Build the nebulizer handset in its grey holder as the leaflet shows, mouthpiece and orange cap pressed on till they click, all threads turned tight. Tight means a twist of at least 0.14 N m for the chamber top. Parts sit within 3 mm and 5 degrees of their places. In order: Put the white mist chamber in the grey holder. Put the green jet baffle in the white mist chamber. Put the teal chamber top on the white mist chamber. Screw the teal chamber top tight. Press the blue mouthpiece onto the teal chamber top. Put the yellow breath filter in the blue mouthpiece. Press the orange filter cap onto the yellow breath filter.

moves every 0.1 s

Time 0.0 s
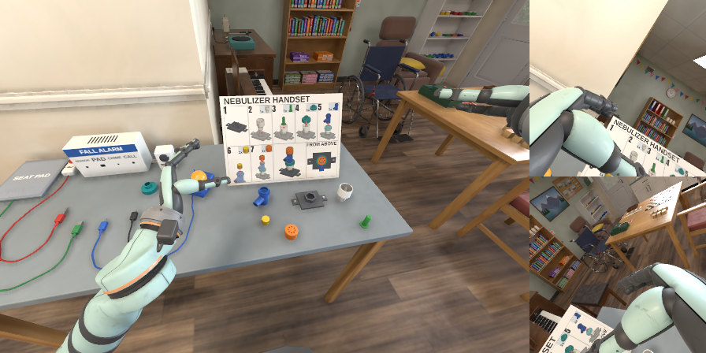C544 R572531330452523585587527542080t513490603i518589604m503590605e629537244 L471561323571500571567532433080t513510603i518411604m503411605e414620242 E487537

R499498498 L499499499
B500498495
B499492484
B498484469
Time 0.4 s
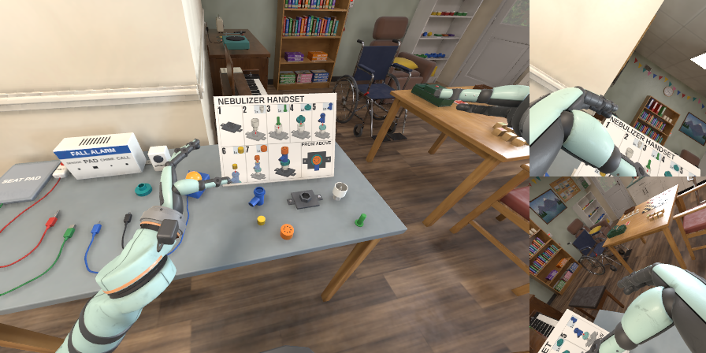C544 R572530330452523585587527542080t513490603i518589604m503590605e630537246 L472562323571500571567531433080t513510603i518411604m503411605e415620241 E487537

B497477454
B495472443
B494468436
B494466432
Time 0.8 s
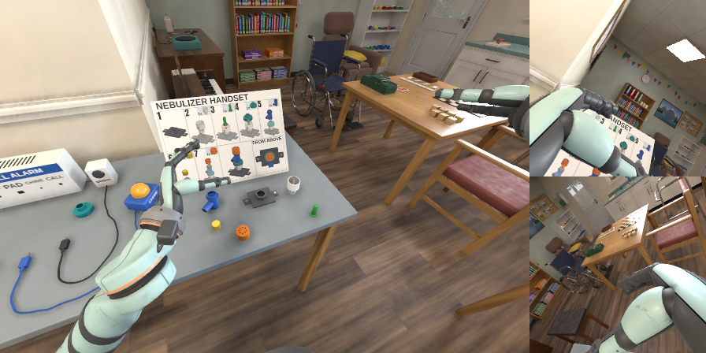C544 R572531330452523585587528542080t513490603i518589604m503590605e630537244 L471561323571500571567531433080t513510603i518411604m503411605e414620242 E487537

R499498498 B494467432
L498498498 B495469436
B496473444
B497478456
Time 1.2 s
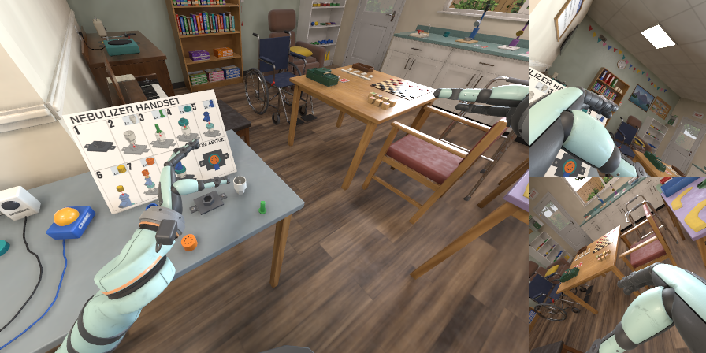C544 R571531330452523585587528542080t513490603i518589604m503590605e627537247 L471561323571500571567532433080t513510603i518411604m503411605e411620240 E487537

B498485470
B499493485
hold
hold
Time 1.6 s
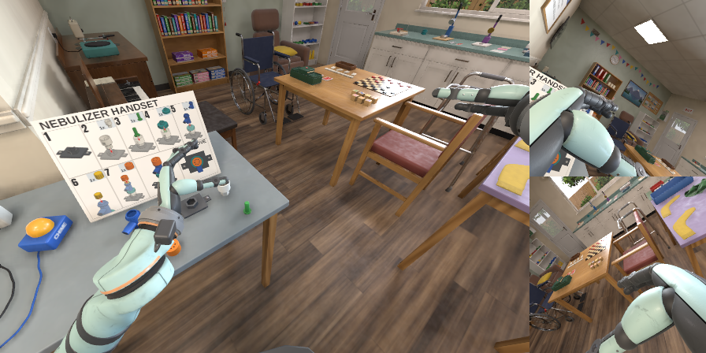C544 R571531330452523585587528542080t513490603i518589604m503590605e628536245 L470561323571500571567532433080t513510603i518411604m503411605e413620242 E487537

hold
hold
hold
hold
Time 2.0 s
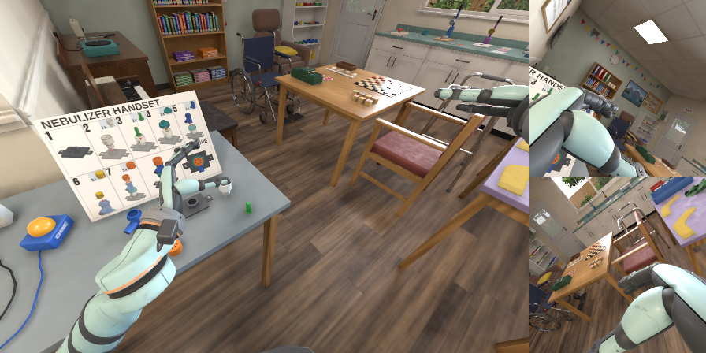C544 R572531330452523585587528542080t513490603i518589604m503590605e629537244 L471561323571500571567532433080t513510603i518411604m503411605e414620242 E487537

hold
hold
E504500
E523500
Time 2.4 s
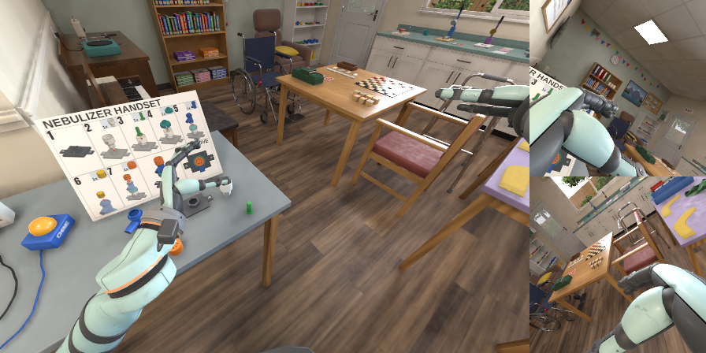C544 R573531329453523585587528541080t513490603i518589604m503590605e630537243 L472561323572500570566531432080t513510603i518411604m503411605e414620243 E488537

E554500
E587500
E610499
E619499
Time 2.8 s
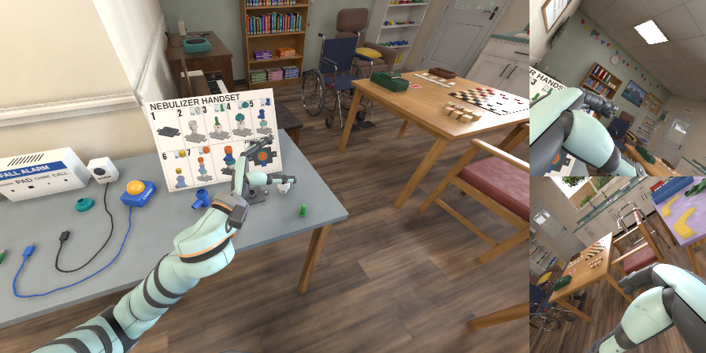C544 R604531295487523596596528506080t513490603i518589604m503590605e626537194 L508561326592500539537532413080t513510603i518411604m503411605e425620272 E509537

E609499
E584500
hold
hold
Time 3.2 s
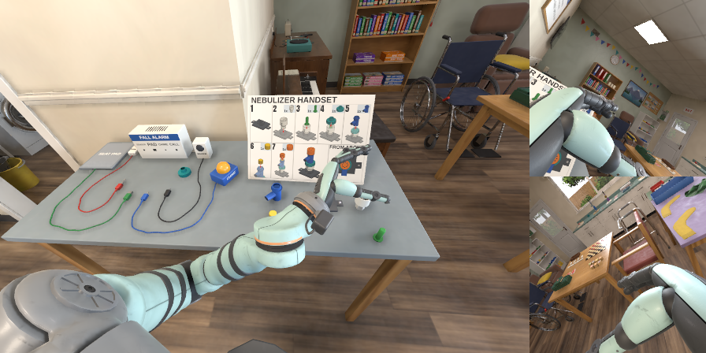C543 R620531255520523595592528474080t513490603i518589604m503590605e607537152 L541561316600500506505532405080t513510603i518411604m503411605e444620294 E529536

hold
hold
hold
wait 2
L502507508499500503500t500497501i500503501m500504500
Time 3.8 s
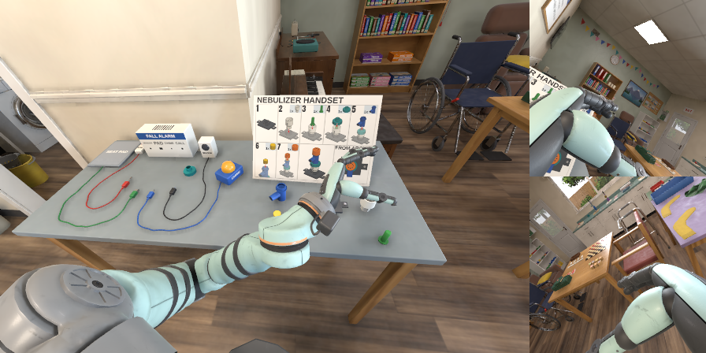C543 R621531253522523595592528472080t513490603i518589604m503590605e606537151 L542561316600500504504532405080t513510603i518411604m503411605e445620294 E530536

L505516516499499506500t500495501i500505501m500505500
L506519520498498511500
L506520520496498516500t500487503i500508502m500505501e502489518
L506520521495497518500t500499500i500500499m500501500e505487519
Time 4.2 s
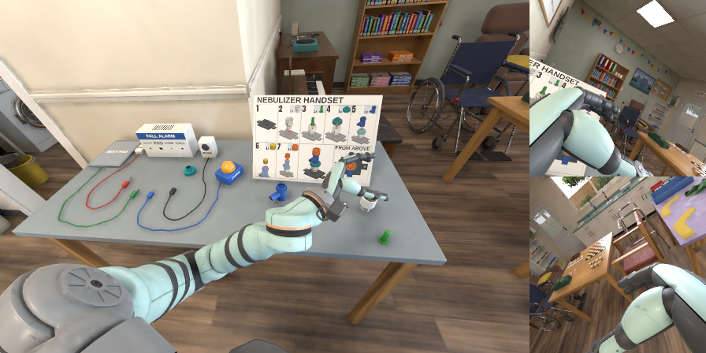C543 R621531253522523595592528472080t513490603i518589604m503590605e606537151 L545570324598517506501528404074t513504605i518417606m503416605e444617299 E530536

L507520521495497518500i500499500e508488517
L508520520495497518500t500505499i500497499e511489515
L508520520495497518500e513489513
L508521520495497518500e515489512
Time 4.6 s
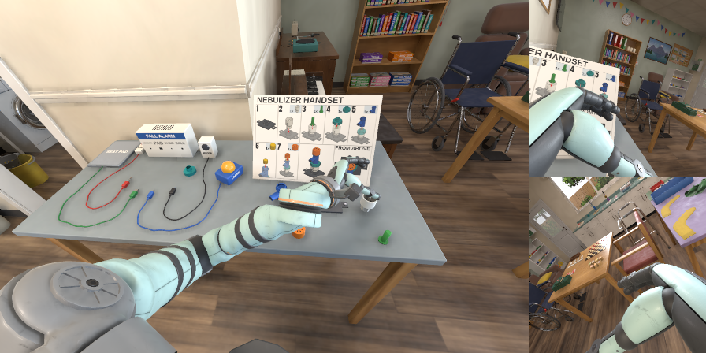C543 R621531253522523595592528472080t513490603i518589604m503590605e606537151 L549581333590543508499520402077t513505605i518416605m503416605e449612306 E530536

L508521520495497517500e516489511
L509521520495497517500
L510521519494497518500
L510522517494497518500
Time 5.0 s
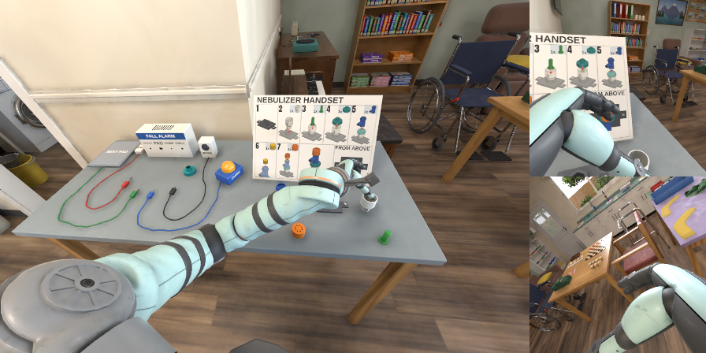C543 R621531253522523595592528472080t513490603i518589604m503590605e606537151 L552591341577563507499512401077t513506605i518416605m503416605e457607310 E530536

L510523517494497517500
L512524516494497516500
L513525514495497515500e523486505
L512523510497498510500
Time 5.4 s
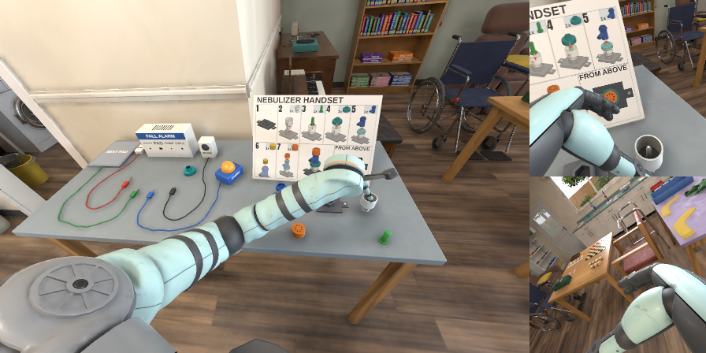C543 R621531253522523595592528472080t513490603i518589604m503590605e605537151 L558605350556583502501502400077t513506605i518416605m503416605e467601312 E530536

L510519506498499504500
R498498499 L505510502
L500502499500500500500
hold
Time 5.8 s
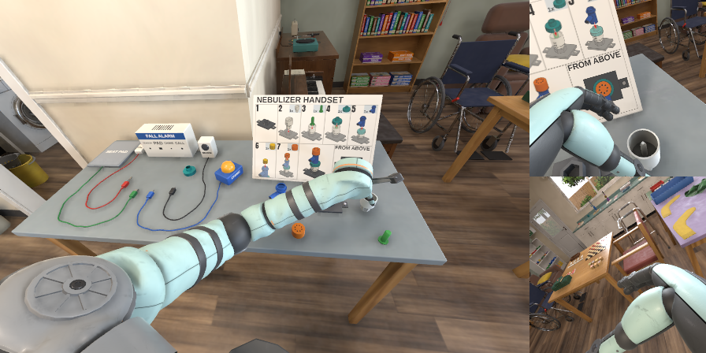C543 R621531252522523595592528472080t513490603i518589604m503590605e605537150 L561610351552585501502500400077t513506605i518416605m503416605e470600312 E530536

L499498500
hold
L500500500t500498500i500503500m500503500
L503507499t500493500i500509500m500508500
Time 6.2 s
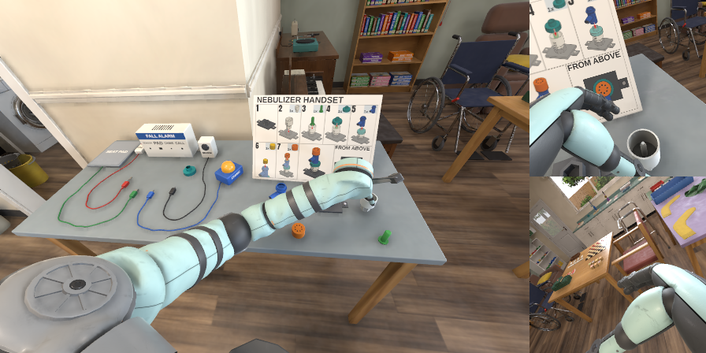C543 R621531253522523595592528472080t513490603i518589604m503590605e605537150 L561611351552585501502500400075t513505605i518417605m503417605e470600312 E530536

L506514499t500489500i500512500m500512500
L508516499t500490500i500512500m500512500
L508516500t500491499i500512500m500512500
L506512500t500491500i500512500m500512500
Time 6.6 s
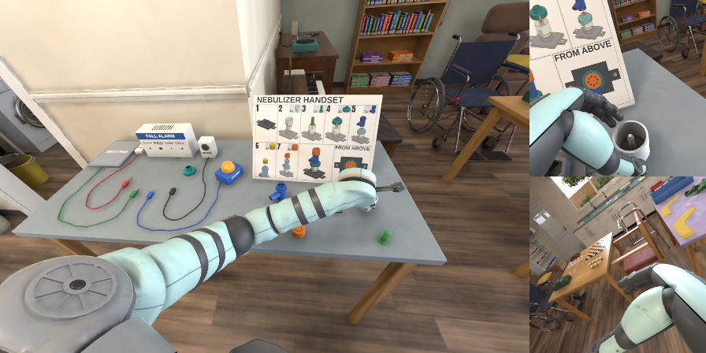C543 R621531253522523595592528472080t513490603i518589604m503590605e605537150 L565618351552585501502500400049t513493605i518432605m504431605e472601311 E530536

L504506500t500490500i500511500m500512500
L501502499t500489500i500505500m500505500
Lt500501500i500501500m500501500
Lt500494499i500506499m500502499
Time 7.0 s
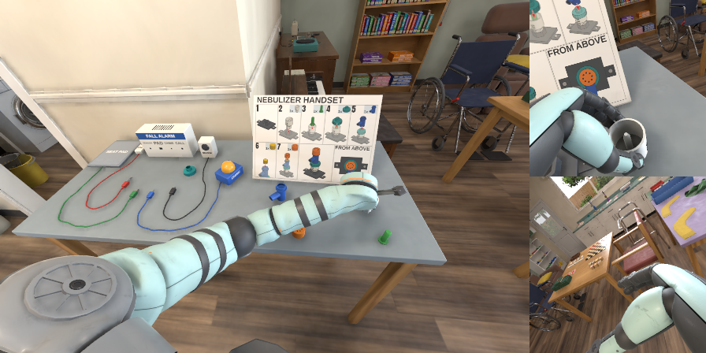C543 R621531253522523595592528472080t513490603i518589604m503590605e606537151 L566620351552585501502500400038t513489605i518438606m503438606e473601310 E530536

Lt500486497i499512497m500506498
Lt501479496i499515496m500507498
hold
Lt501478495i499515496m500508498
hold
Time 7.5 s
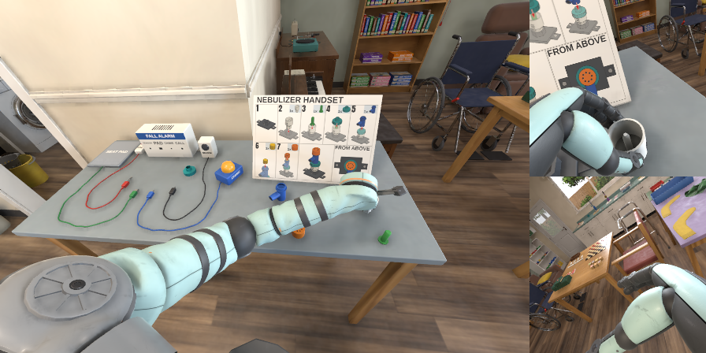C543 R621531253522523595592528472080t513490603i518589604m503590605e605537150 L566620351552585501502500400035t513487604i518439605m503440605e473601310 E530536

hold
L498490500500501500500
L497482501500502500500e499493507
L495481501500508500500
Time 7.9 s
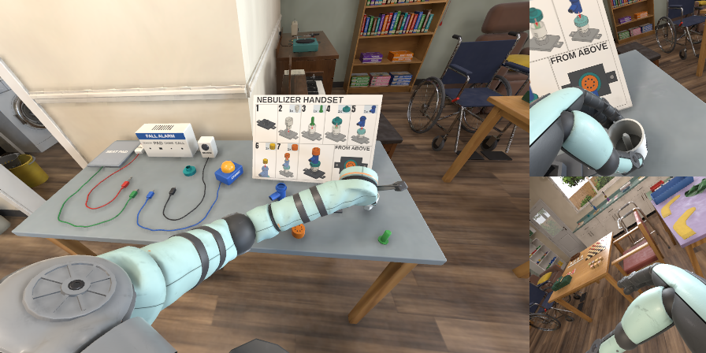C543 R621531253522523595592528472080t513490603i518589604m503590605e605537150 L566616351552585499499500400035t513487604i517439605m503440605e472600312 E530536

L492483502500514500500
L489485504500517500500
L487487504500518500500
L486490504500518500500
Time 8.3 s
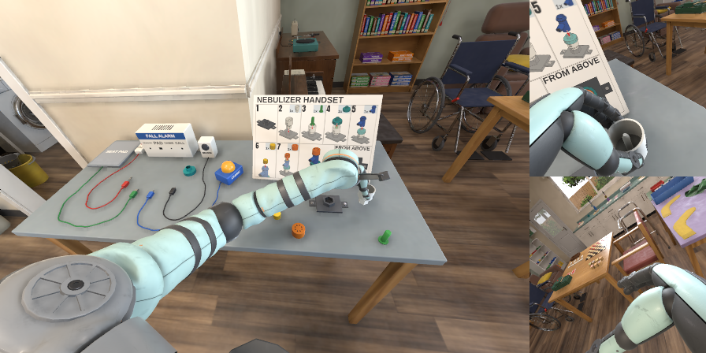C543 R621531253522523595592528472080t513490603i518589604m503590605e605537150 L561610352550586486473500404035t513487604i517440605m503440605e465596317 E530536

L486492505500519499500
L486493505499519499500
L485495505499518500500
L484496505500518500500
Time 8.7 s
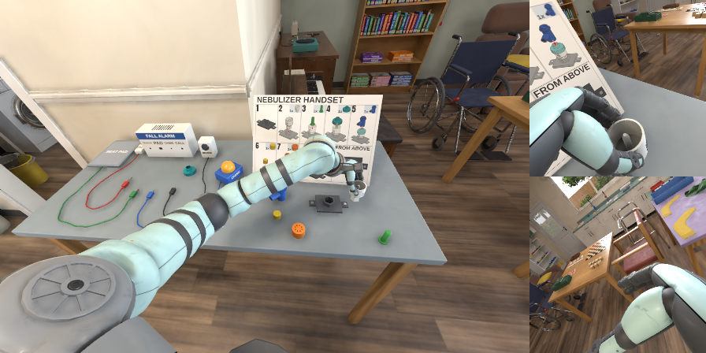C543 R621531252522523595592528472080t513490603i518589604m503590605e605537150 L555609354544585472447500415035t513487604i517440605m503440605e457593322 E530536

L484496505500519500500t500479496
L484497505500519500500
L485498504500518500500
L485499504500518500500
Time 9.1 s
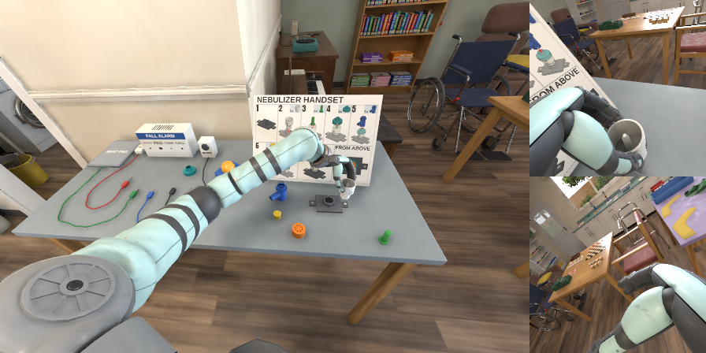C543 R621531252522523595592528472080t513490603i518589604m503590605e605537150 L548608356534586461425500433035t512488604i517440605m503440605e452589324 E530536

L485500504500519500500
L485502504500519501500
L485503504500517501500
L486507503500512500500
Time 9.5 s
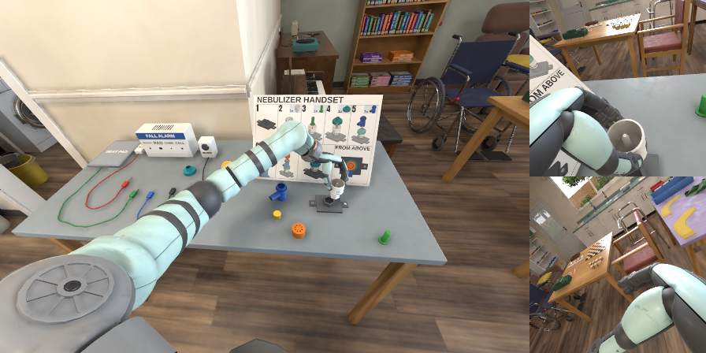C543 R621531252522523595592528472080t513490603i518589604m503590605e605537150 L542610358523586453411499455035t512488604i517440605m503440605e453587326 E530536

L489511502500506500500
L493507501500503500500
hold
hold
hold
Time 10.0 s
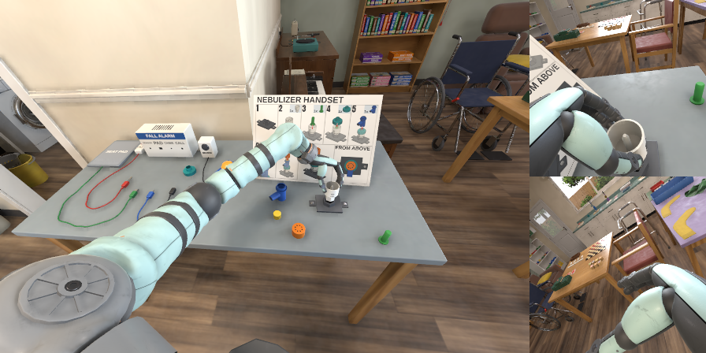C543 R621531252522523595592528472080t513490603i518589604m503590605e606537150 L540613358521586452409499459035t512488604i517440605m503440605e453587325 E530536

hold
hold
L498498499
hold
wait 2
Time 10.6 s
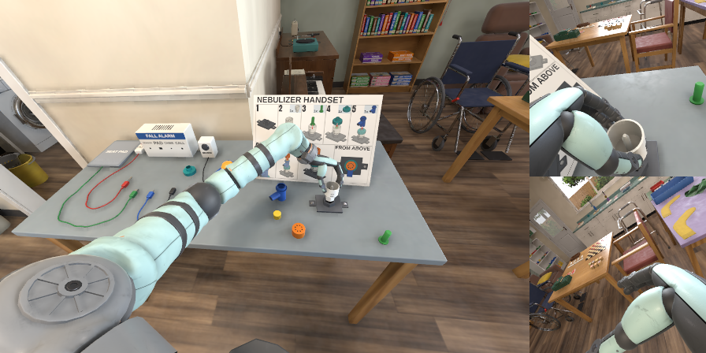C543 R621531252522523595592528472080t513490603i518589604m503590605e605537150 L539613358521586453409499459035t512488604i517440605m503440605e452588325 E530536

L499499499501499500500
L500501499503498501500
L500502500503498501500
L499503500t502478496
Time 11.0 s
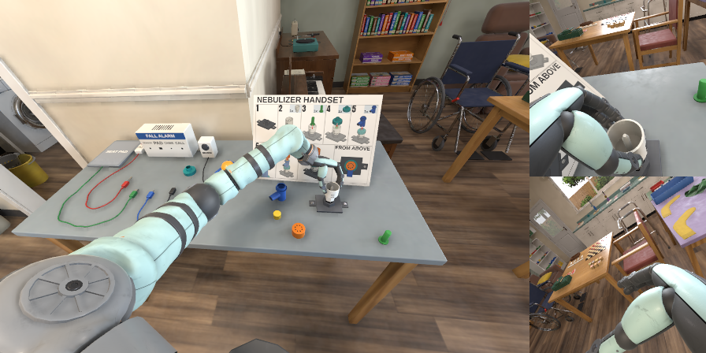C543 R621531252522523595592528472080t513490603i518589604m503590605e605537150 L540614358521587456410500457035t512488604i517440605m503440605e452588325 E530536

L499504499
L499504499
L499504499
L499503499
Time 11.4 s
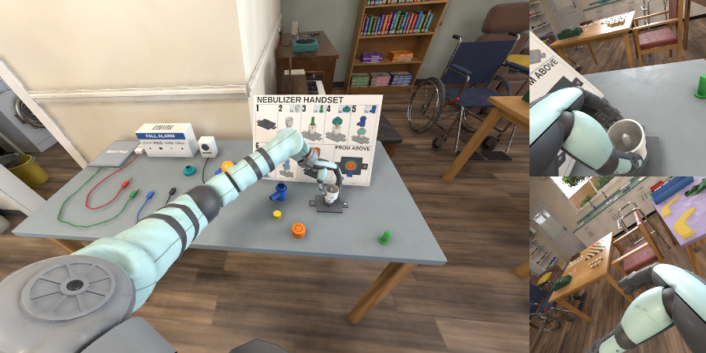C543 R621531252522523595592528472080t513490603i518589604m503590605e605537150 L540616358521587456410500457035t512488604i517440605m503440605e452589325 E530536

L499503499
L499503500
L499502500
hold
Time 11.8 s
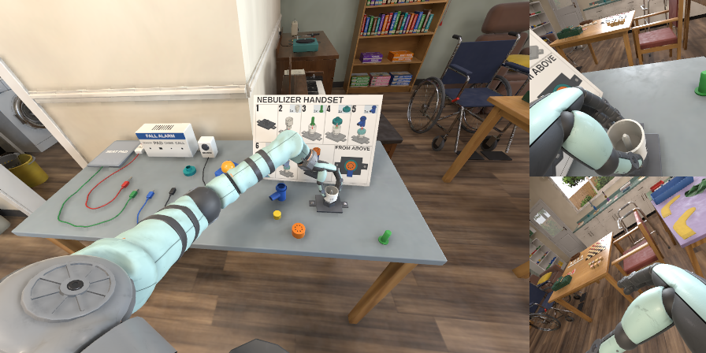C543 R621531252522523595592528472080t513490603i518589604m503590605e605537150 L540618358521587456410500457035t512488605i517440605m503440605e452590324 E530536

L498499499
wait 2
L499499500t501489499i500508499m501504499
Lt500501500i500501500m500501500
Li500499500m500499500
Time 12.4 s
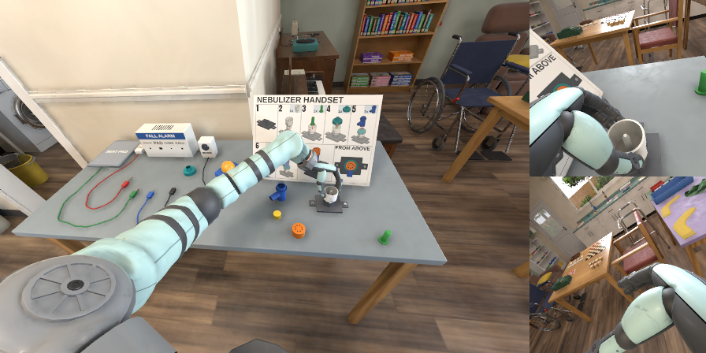C543 R621531252522523595592528472080t513490603i518589604m503590605e605537150 L540618358521587456410500457036t512489605i517440606m503440605e452590324 E530536

L499498499t500501500i500498500m500498500
Lt500501500i500498500m500497500
Lt500502500i500497500m500497500
Lt500506500i500491500m500490500
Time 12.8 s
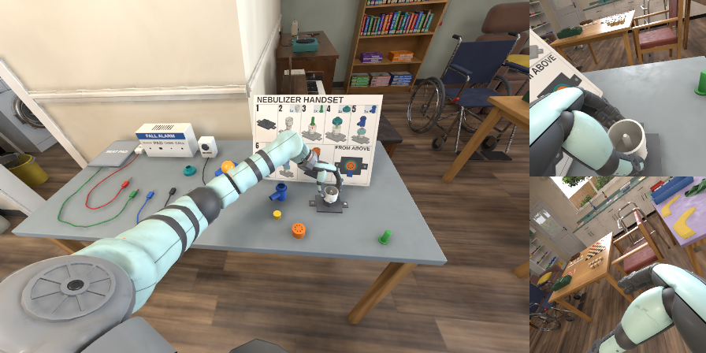C543 R621531252522523595592528472080t513490603i518589604m503590605e605537150 L540618358521587456410500457041t512491605i518437606m503438605e452590324 E530536

Lt500511500i500486500m500485500
Lt501509500i500487500m500487500
Lt501504500
L499497500t500498500i500502500m501504500
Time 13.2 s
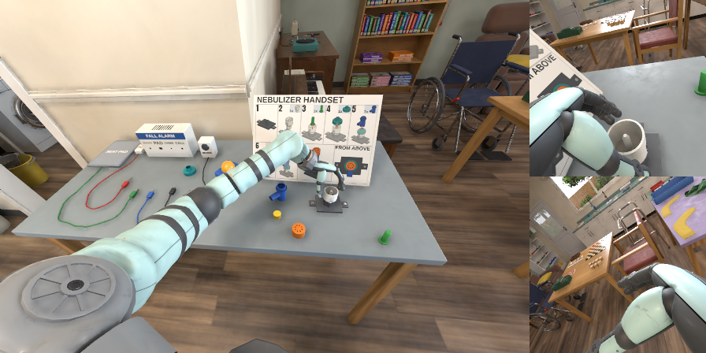C543 R621531252522523595592528472080t513490603i518589604m503590605e605537150 L540618358521587456410500457065t513501605i518422606m503423606e452590324 E530536

L497487504t500496500i500503500m501505500
L497476506i500503500m500505500
L507472492500494500500t500496500i500503500m500503500
L517474476501488500500t500496500
